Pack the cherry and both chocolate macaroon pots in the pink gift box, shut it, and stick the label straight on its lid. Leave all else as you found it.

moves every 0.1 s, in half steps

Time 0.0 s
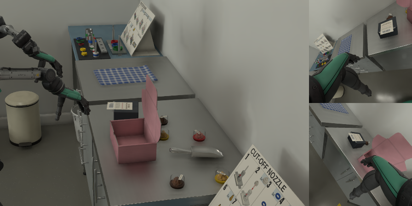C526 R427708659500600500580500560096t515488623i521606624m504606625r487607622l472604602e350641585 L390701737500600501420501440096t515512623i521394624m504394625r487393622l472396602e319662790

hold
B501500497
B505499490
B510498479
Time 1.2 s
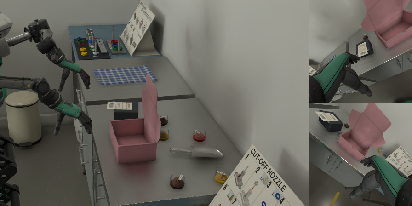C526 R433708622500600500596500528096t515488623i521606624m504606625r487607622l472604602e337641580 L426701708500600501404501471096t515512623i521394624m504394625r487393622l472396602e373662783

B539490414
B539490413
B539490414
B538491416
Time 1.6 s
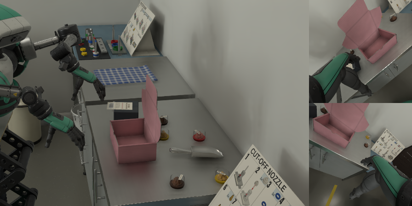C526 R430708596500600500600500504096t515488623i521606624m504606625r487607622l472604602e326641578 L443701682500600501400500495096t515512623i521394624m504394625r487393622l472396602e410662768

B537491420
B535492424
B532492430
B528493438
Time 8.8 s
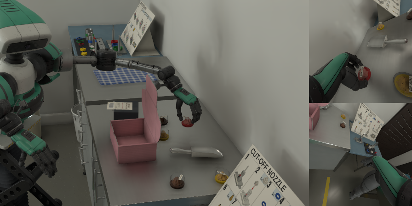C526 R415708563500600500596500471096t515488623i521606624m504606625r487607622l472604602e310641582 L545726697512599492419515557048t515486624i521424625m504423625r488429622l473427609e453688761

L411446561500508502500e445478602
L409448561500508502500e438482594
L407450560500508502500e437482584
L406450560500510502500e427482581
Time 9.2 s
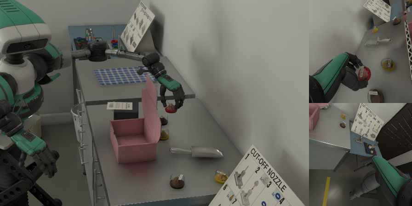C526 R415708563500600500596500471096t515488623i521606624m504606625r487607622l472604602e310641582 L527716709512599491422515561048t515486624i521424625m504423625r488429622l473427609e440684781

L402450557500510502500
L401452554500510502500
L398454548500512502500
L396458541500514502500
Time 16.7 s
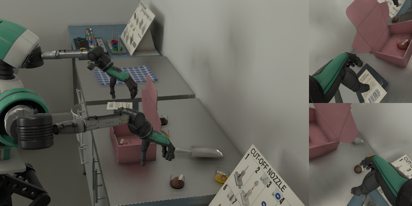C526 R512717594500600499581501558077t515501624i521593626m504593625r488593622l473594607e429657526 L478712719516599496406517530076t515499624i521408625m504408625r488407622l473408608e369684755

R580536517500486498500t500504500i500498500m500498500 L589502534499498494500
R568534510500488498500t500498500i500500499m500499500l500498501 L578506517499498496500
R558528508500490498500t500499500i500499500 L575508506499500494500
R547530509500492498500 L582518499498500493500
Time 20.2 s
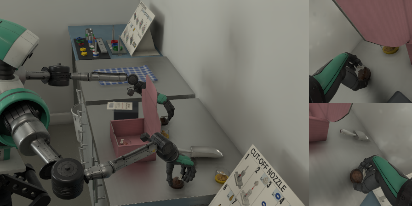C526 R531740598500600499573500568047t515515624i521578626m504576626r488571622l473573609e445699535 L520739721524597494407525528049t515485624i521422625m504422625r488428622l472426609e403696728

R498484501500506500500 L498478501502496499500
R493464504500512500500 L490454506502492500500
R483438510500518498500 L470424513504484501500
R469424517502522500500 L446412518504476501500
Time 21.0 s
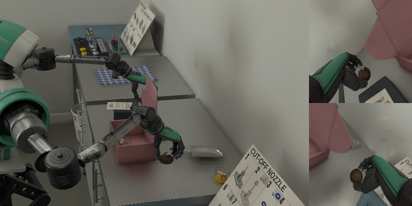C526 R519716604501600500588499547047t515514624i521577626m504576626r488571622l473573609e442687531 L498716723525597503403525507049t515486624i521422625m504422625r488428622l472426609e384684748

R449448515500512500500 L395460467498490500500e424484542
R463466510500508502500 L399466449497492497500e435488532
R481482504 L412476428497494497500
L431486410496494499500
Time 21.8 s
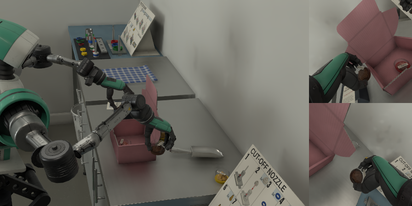C526 R513710606500600499590500543047t515514624i521577626m504576626r488571622l473573609e441680529 L477712689527596503404527498049t515486624i521422625m504422625r488428622l472426609e379682750

L529526388500498500500e588506441
L533532389498498500500e586514434
L538536394498498501500e582516425
L541542397e575520419
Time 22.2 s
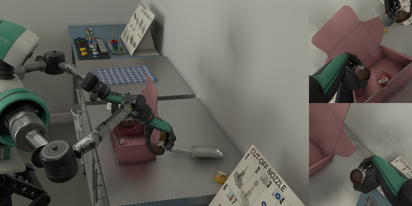C526 R513710606500600499590500543047t515514624i521577626m504576626r488571622l473573609e441680529 L484719667527596503404527496049t515486624i521422625m504422625r488428622l472426609e397684737

L542552403500498500500e565524417
L540560409e554528418
L534566426500498500500e540532429
L525566446e526532444
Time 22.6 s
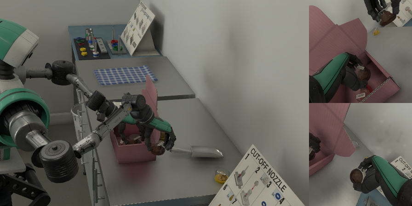C526 R513710606500600499590500543047t515514624i521577626m504576626r488571622l473573609e441680529 L492731650526597503404526495049t515486624i521422625m504422625r488428622l472426609e408689721

L515556471e512528466
L507542487e504520484
L502522499
hold
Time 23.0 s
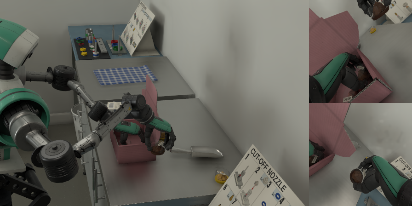C526 R513710606500600499590500543047t515514624i521577626m504576626r488571622l473573609e441680529 L493738647526596503404526495049t515486624i521422625m504422625r488428622l472426609e410694716

hold
hold
L498496500t500496500i500502500m500502500
L498492500t499500500i500501500m500501500
L500476502t500501500i500499500m500499500r500499500l500499500
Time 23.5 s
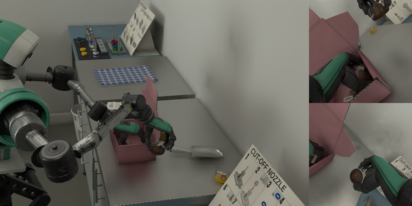C526 R513710606500600499590500543047t515514624i521577626m504576626r488571622l473573609e440680529 L493738647526596503404527495050t514487624i521422625m503422625r488428622l472426609e410693716

L497456503500498498500t500501500i500498500m500498500r500498500l500498500
L492428508t500502500i500497500m500497500r500497500l500497500
L484408515t500503500i500497500m500497500r500496500l500496500e497456522
L472400530500498500500t500505500i500495500m500495500r500489500l500490500e487450536
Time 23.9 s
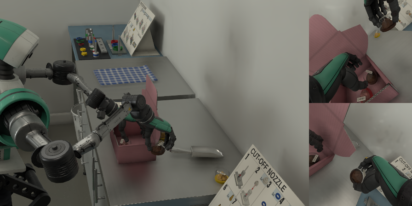C526 R513710606500600499590500543047t515514624i521577626m504576626r488571622l473573609e441680529 L491723649527596504404528494056t514489624i521419625m503419625r488424622l472422609e410688719

R496498501 L459408544500498498500r500489500l500489500e479456546
R482492508500504500500 L449422560t501502500i500497500e466468558
R461488515500508500500 L444440573500498500500e453478569
R436478528500510500500 L447452586499498504500m501499500e444482571
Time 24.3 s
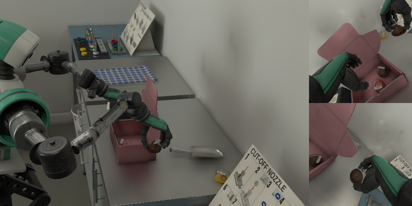C526 R508708608501600500592500539047t515514624i521577626m504576626r488571622l473573609e439676528 L481708661528596504404529492062t515492624i521415625m503415625r488414622l472412609e403681730

R419478538500510500500e497492497 L453460592501500506500e438484570
R429488549e531572518 L472468582502502509500
R450498554 L492470570500502508500
R464504557 L504472561500502510500
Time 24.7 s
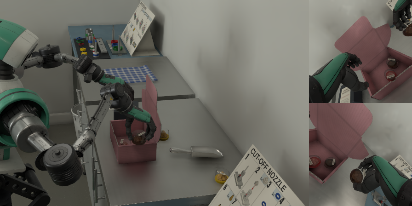C526 R495706617501600500593499536047t515514624i521577626m504576626r488571622l473573609e443684531 L476701677524597503403524493062t515492624i521415625m504415625r488414622l472412609e393678741

R468510566500498502500 L513466567501504513500
R465516586 L522454581500506516500
R468526601500496500500 L532446590500506518500
R472532607 L540444592500506518500
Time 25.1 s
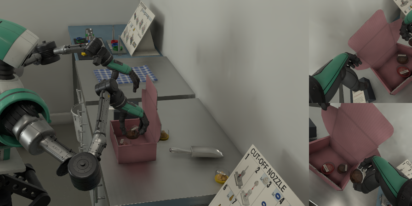C526 R489711635500600500593500538047t515514624i521577626m504576626r488571622l473573609e455701548 L480692693512599503401512497062t515492624i521415625m504415625r488414622l472412609e389675744

R479538604 L542446590500508518500
R484540603500498500500 L538448589500506516500
R484544601 L527454578501504513500
R485548599 L514464561500502508500
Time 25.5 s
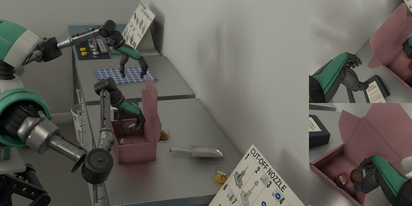C526 R485719655500600499592500538047t515514624i521577626m504576626r488571622l473573609e462709568 L486682710501600502400501501062t515492624i521415625m504415625r488414622l472412609e391670742

R485554595502498499500 L505478538e499484498
R488560592 L502492517
R490566576500498500500
R492568558500498500500
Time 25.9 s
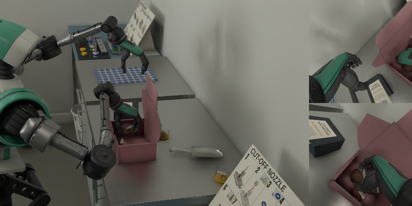C526 R483732673500600499592500540047t515514624i521577626m504576626r488571622l473573609e463715583 L486680714500600501400500501062t515492624i521415625m504415625r488414622l472412609e391668742

R497560536
R500544518
R499526506
hold
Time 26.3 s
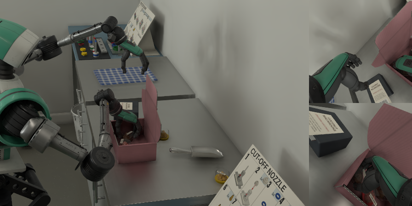C526 R482740676500600499592500540047t515514624i521577626m504576626r488571622l473573609e461718586 L486680713500600501400500501062t515492624i521415625m504415625r488414622l472412609e391668742

hold
Ri499496499m501496498 L501498496
R500498500t500504500i499498500m500498500 L507496481499498496500t500506500i500494500m500494500r500494500l501497499
R500492498t500499500i500501500m500501500 L516492461500494492500t500509500i500491500m500491500r500491500l501494498
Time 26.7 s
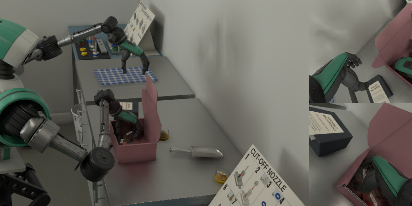C526 R482740676500600499592500540048t515514625i521578626m504576626r488571622l473573609e461718585 L487680711502600501400502500067t515494624i521412625m504412625r488411622l472411609e391668741

R499474496r500501500l500501500 L526488432500490484500
R498456491502500500500t500498500i501502500m500502500r500502500l500502500e513480499 L534484411501488478500l500496499
R495432476t500498500i500502500m500502500r500503500l500503500 L537482398502486476500l499497499
R492418455503500503500t500497500i500504500m500504500r500504500l500504500 L539482396502486476500e538478454
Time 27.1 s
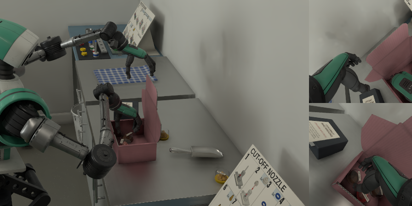C526 R482730673500600500592500540052t515512625i521580626m504578626r488573622l473575609e463715585 L495677694516599503402516491080t515501624i521406625m504406625r488405622l472405607e397667736

R489416434t500495500i500506500m500508500r500512500l500512500 L540482394502486476500
R488426419503502503500t500496500r500512500l500512500 L539482396502486474500
R487438408503502503500t500498500e503460418 L539482396504486474500
R489446401503502505500e493464408 L538484402504486476500
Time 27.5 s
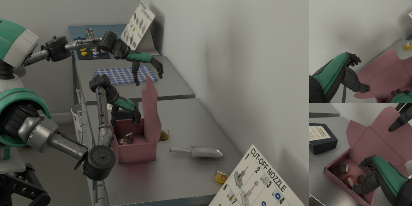C526 R480715657499600504592500539063t515508625i522585626m504586626r488585622l472587609e464709573 L504673673532594508407533483080t515501624i521406625m504406625r488405622l472404607e405663724

R492452395503502505500e480472403 L530486419505488481500
R495460394505500505500 L520490441504492484500
R501466391505500505500 L509494469
R507470395507502506500
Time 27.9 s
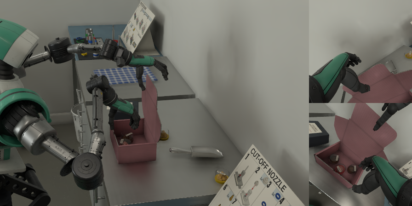C526 R479707636496600508592501538063t515508624i522585626m504586626r488586622l473588609e457703552 L508672663540591511411541479080t515501624i521406625m504406625r488405622l472404607e410661713

R513476413507502504500m500499500
R518482432505502503500e437446413
R519484445505500503500e450482449
R531484446507500504500e465536481
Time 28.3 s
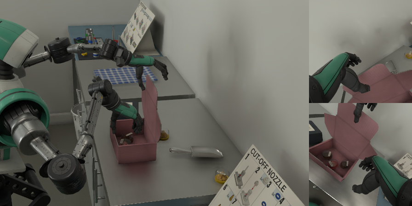C526 R482703622493599513592501538062t515508624i522585626m504585626r488586622l473588609e445694534 L508671663540591511411542479080t515501624i521406625m504406625r488405622l472404607e410661713

R556486437513502505500e473570502 L502500500
R581488435517504508500
R600492450520502509500
R608496470521502507500e516512518
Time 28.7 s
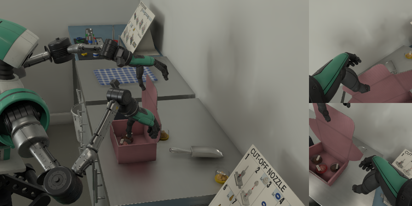C526 R496701613488597523593502537062t515508624i522585626m504585626r488586622l473588609e441705535 L508672663540591511411542479080t515501624i521406625m504406625r488405622l472404607e410661713

R609500491521502505500e527500523
R599502507519502505500e534496529
R573500522516502502500
R543502525512502501500
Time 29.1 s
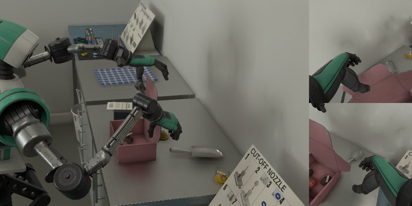C526 R516702614485592537593501537062t515508624i522585626m504585626r488586622l473588609e447704540 L509672663540591511411541479080t515501624i521406625m504406625r488405622l472404607e410661713

R516500518
R504498507
hold
hold
L502516500
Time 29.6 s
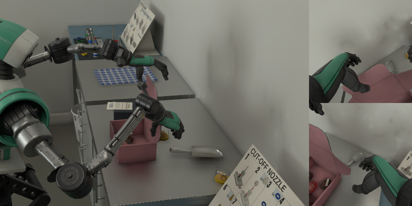C526 R518702615485591539593500536062t515508624i522585626m504585626r488586622l473588609e449705542 L508672663540591511411542479080t515501624i521406625m504406625r488405622l472404607e410661713

L504532501
L506546501
L506548501
L508548502e500520508
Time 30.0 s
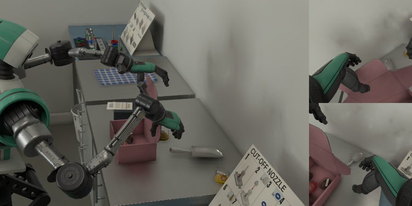C526 R518702616485591539593500536062t515508624i522585626m504585626r488586622l473588609e449705542 L510679664540591511411542479080t515501624i521406625m504406625r488405622l472404607e411665714

L506548501e501516506
L504542501501500494500e500518508
L498536500503500488500e497518514
L486522499505500479500
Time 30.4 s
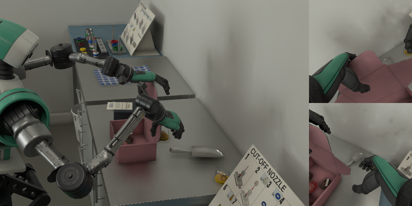C526 R518702615485591539593500536062t515508624i522585626m504585626r488586622l473588609e449705542 L511688664543589512413545480080t515501624i521406625m504406625r488405622l472404607e411668716

L474508496505500470500
L479504495506500465500
L488502497507500463500l501500500
L494506499508500465500
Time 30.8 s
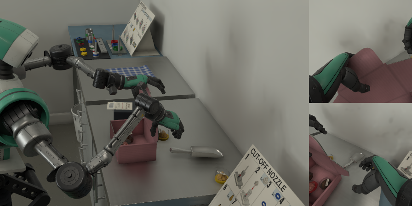C526 R518702615485591539593500536062t515508624i522585626m504585626r488586622l473588609e448705542 L508688663563576516426565483080t515501624i521406625m504406625r488405622l472404607e409671720

L488510497508500467500l501501500e498514508
L477520494504500474500e495510511
L467530492502500482500e495518511
L467544492501500488500l500502501e498526508
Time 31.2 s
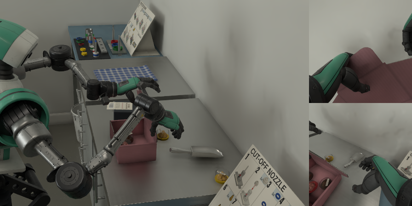C526 R517702615485591539593500536062t515508624i522585626m504585626r488586622l473588609e449705542 L504689662575563519438577486080t515501624i521406625m504406625r488405622l473404606e408673723

L475556494500500490500l500502501e501532502
L490566498502500484500l500501501e502538500
L506560501502500476500l501502501e506540491
L518550504504500468500e508540485
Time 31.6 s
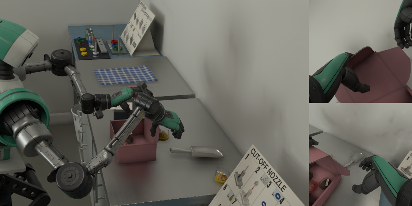C526 R518702616485591539593500536062t515508624i522585626m504585626r488586622l473588609e449705542 L500699661582554521448584489080t515501624i521406625m504406625r488405622l472405607e408679723

L527540507506500465500l500499500e512538476
L531532507505500470500
L529528507503500480500i500504501
L516518504499500496500i500506501r500503500
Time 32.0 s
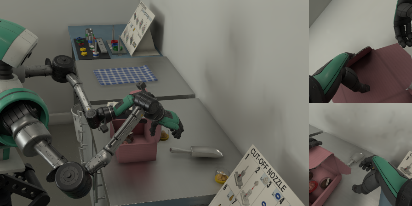C526 R517701615485591539593500536062t515508624i522585626m504585626r488586622l473588609e448705542 L505702662591534523467594493083t515501624i521400624m504405625r487402621l473402606e410685719

L498508500498500510500i500508502r500504500l499504502
L484496496494500523500i500510502r500505500
L478484497493500531500i500510502r500506501
L484472498492498535500i500510502l500504502e492468517
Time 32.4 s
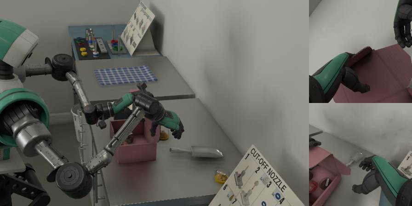C526 R518702615485591539593500536062t515508624i522585626m504585626r488586622l473588609e449705542 L502701661587545522456589491081t515501624i521404625m504405625r487405621l472404607e409683722

L492464500492498535500i500508501e493462513
R500500500 L500454500492500533500r500501500e494460509
L504450501493500531500i500498499r500498500l500499500e495460505
L506456501494500525500i500495499l500498499
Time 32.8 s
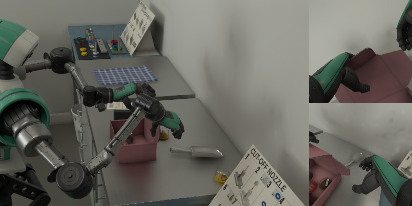C526 R518702615485591539593500536062t515508624i522585626m504585626r488586622l473588609e449705542 L501693661574565519437576486078t515501624i521411626m504405625r487408622l472406608e408675723

L506466501496500518500i500494499
L504482501498500510500r500499500l500498499
L502492500
hold
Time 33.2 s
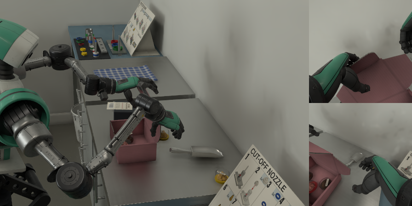C526 R518702615485591539593500536062t515508624i522585626m504585626r488586622l473588609e448705542 L502689662568571518430570484080t515501624i521406625m504405625r487406622l473407608e408672723

hold
hold
R497500505500504500500t500505500i499495500m500494500r500495500l500494500 L494496517497502505500t500493500i500507500m500505500r500504500l500506501
R496500509500510500500t500511500i499490500m500488500r500489500l500488500 L487490538493504513500t500488500i500512500m500511500r500510500l500512501
R494500515500512500500t500512500i500489500m500487500r500488500l500488500 L479484569489506520500t500487500i500513500m500512500r500511500l499513501
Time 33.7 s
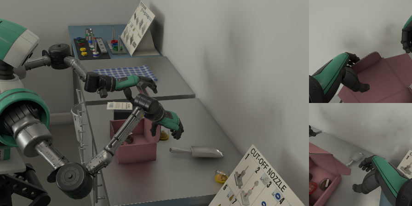C526 R517702616486591539594500533053t515512625i521581626m504580626r488581622l473582609e448705541 L500688665565574515428567483070t515496624i521412625m504410625r487410622l473413610e405672726

R494498515500510498500t500511500i500489500m500494500r500490500l500495500 L473480586484508525500t500488500i500513500m500512500r500511500e442488572
R495498511500506498500t500503500i500494500m500495500l500496500 L473480596481510528500t500489500i500512500m500512500r500512500l499508499e433484572
R497500503500504500500t500503500i500496500 L475482597480510530500t500490500i500510500m500512500r500512500l500504500
Ri500498499m500497499 L482492594480510532500t500492500i500505500m500505500r500505500l500505500
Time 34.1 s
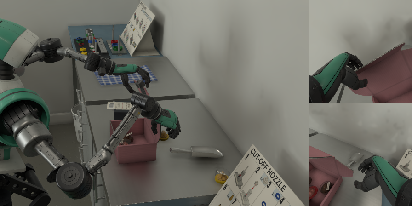C526 R517702618489591540596499528035t515521625i521571626m504571626r488571622l472574609e448705542 L494685682551586502416550481040t515482624i521427625m504426625r487425622l472425609e393670740

Rt500507499i500496499m500498499 L488500592478508530500t500498500i500503500m500504500r500505499l500502500
Rt500502500i500500499m500500499 L495510589477508529500t500497500
Ri500501500m500501500 L502520585475508527500i500502500m500503500
L512534579473506526500t500499500i500500501m500501500
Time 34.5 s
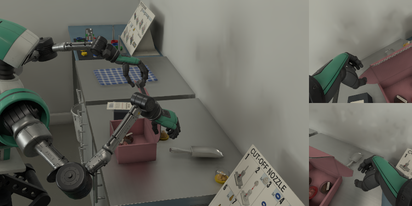C526 R517702618489591540596500528030t515524624i521569625m504570625r488571622l472573609e448705541 L492687699532593484406529480033t515477624i521430625m504429625r487429621l473427609e384672747

L518546572473506526500t500499500i500499500
Rt500499500 L519552560473506526500i500499500
L516554547476506523500
L508544527481506518500e512516493
